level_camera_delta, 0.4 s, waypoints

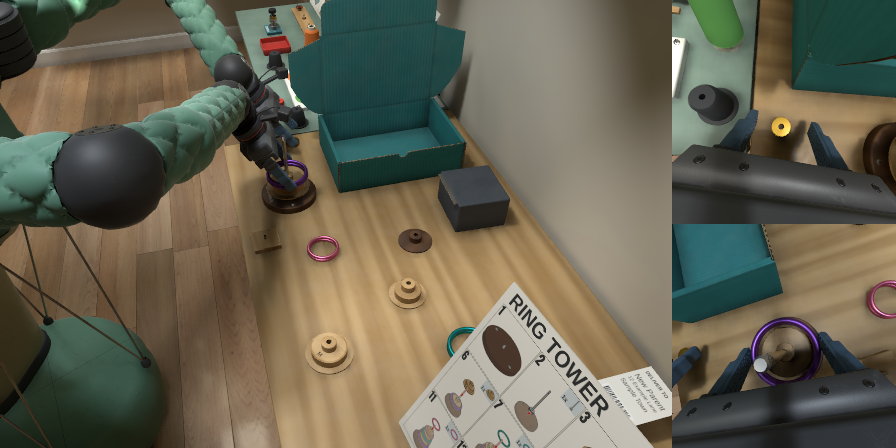R -124 744 982, 49 87 8, 16 0 -99, 91. L -129 780 1186, 58 81 5, 8 0 -100, 70. Base. Camera 816, -2 68 74, 100 2 0

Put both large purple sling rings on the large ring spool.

R500523499500501499516 L500500500 B500500500
